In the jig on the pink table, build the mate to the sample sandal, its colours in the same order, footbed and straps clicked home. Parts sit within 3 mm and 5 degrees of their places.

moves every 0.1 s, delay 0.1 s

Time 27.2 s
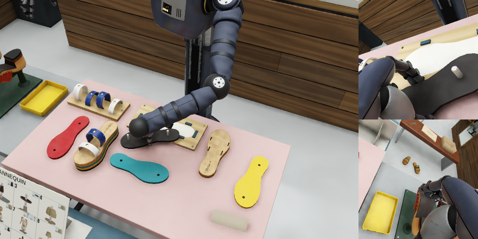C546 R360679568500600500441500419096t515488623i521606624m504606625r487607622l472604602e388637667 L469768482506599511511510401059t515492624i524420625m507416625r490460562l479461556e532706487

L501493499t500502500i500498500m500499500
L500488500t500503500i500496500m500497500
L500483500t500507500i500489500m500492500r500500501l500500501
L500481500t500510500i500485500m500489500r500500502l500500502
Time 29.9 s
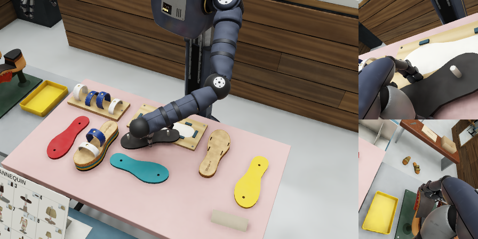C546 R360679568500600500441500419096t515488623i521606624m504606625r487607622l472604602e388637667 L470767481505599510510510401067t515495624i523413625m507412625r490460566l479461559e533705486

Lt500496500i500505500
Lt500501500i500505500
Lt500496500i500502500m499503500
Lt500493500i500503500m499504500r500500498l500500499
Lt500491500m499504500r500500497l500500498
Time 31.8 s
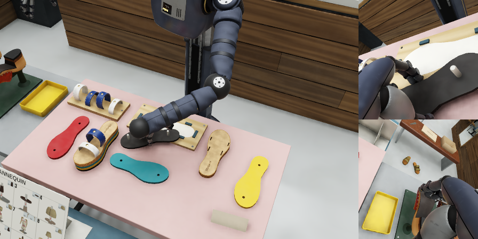C546 R360679568500600500441500419096t515488623i521606624m504606625r487607622l472604602e388637667 L470768481505599511510510401059t515490625i524418625m507414625r490460563l479461556e532706486

L501488500t500503500i500497500m500497500
L501482500t500506500i500492500m500494500r500500501l500500501
L500480500t500510500i500488500m500490500r500500502l500500502
L500483499i500490500m500492500
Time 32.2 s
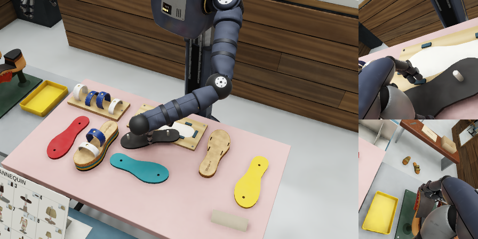C546 R360679568500600500441500419096t515488623i521606624m504606625r487607622l472604602e388637667 L470763481506599510510510401066t515494625i524414626m507411625r490460563l479461557e534704486

L500488500r500500502l500500502
L500494500t500502500
L500498500
hold
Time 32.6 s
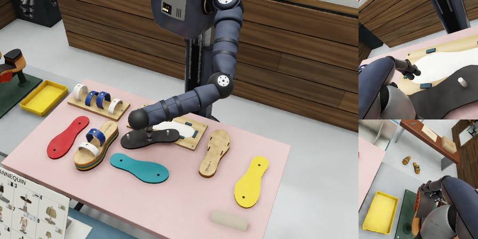C546 R360679568500600500441500419096t515488623i521606624m504606625r487607622l472604602e388637667 L470758481505599510510509401083t515502625i524404626m507403625r490460565l478461559e535702485

Lr500500501
hold
L500501500500500499500
L499504500
L499508500
L500511500
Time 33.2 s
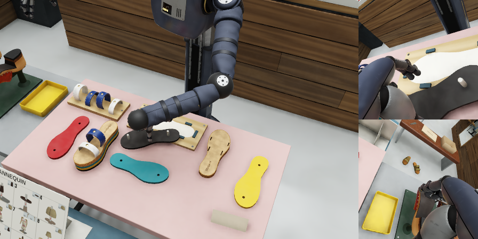C546 R360679568500600500441500419096t515488623i521606624m504606625r487607622l472604602e388637667 L470758481506599510510510401084t515503625i524404626m507403625r490460566l478461559e534703485

L501508500
hold
hold
hold
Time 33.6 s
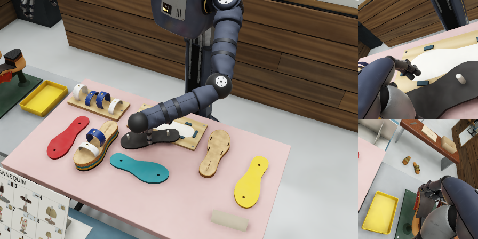C546 R360679568500600500441500419096t515488623i521606624m504606625r487607622l472604602e388637667 L470761481506599510510509401084t515503625i524404626m507403625r490460566l478461559e534704485

L500506500t500496500i500504500m499505500
L500512500499501501500
L500514501i500504500m500505500
L500512500500500500500t500497500i500504500m500505500e498501501
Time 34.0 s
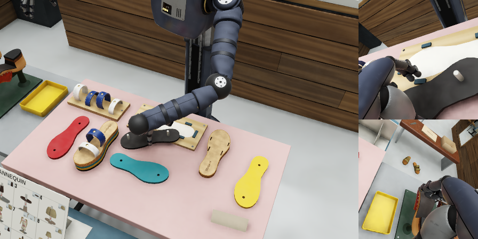C546 R360679568500600500441500419096t515488623i521606624m504606625r487607622l472604602e388637667 L470765481506599509509509401076t515499625i524408626m506408625r490460566l478461559e533705486

L500509500t500497500i500504500m500505500
L500505500t500497500i500504500m500505500
Lt500497500i500504500m500505501
Lt500497500i500504500m500505501
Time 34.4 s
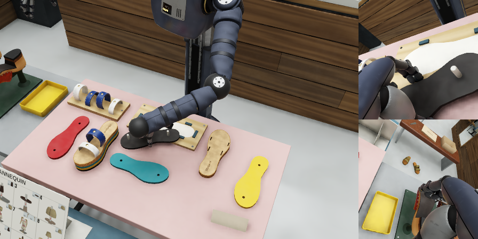C546 R360679568500600500441500419096t515488623i521606624m504606625r487607622l472604602e388637667 L470767482506599510509509401069t515496625i524412626m507412625r490460566l478461559e532705486

Lt500497500i500504500
Lt500496500i500504500m500505500
Lt500501500i500504500
Li500505500m499500500
Lt500497500i500501500m500502500
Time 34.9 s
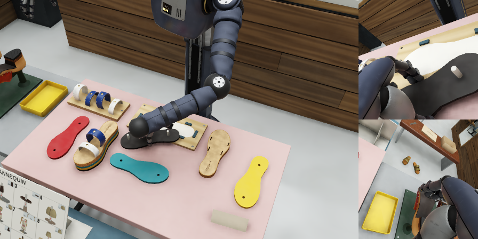C546 R360679568500600500441500419096t515488623i521606624m504606625r487607622l472604602e388637667 L470767482506599510509510401063t515494625i524418626m507414625r490460566l478461559e532705486

Lt500492500i500502500m500504500r500500498l501500499
Lr500500497l501500498
Lt500493500i499503500m500505500
Lt500493500i499505500r500499498l500500498
hold
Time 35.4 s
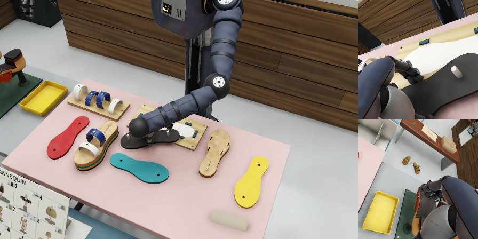C546 R360679568500600500441500419096t515488623i521606624m504606625r487607622l472604602e388637667 L470767482506599510509510401061t515493625i524418626m507415625r491460563l479461557e532705486

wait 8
L500501499t500497500i500503500m500502500
L500499499t500501500i500499500m500500501
L500494499t500502500i500498500m500498500
L500488499t500503500i500497500m500497500
L500483500t500506500i500492500m500494499r500500501l500500501
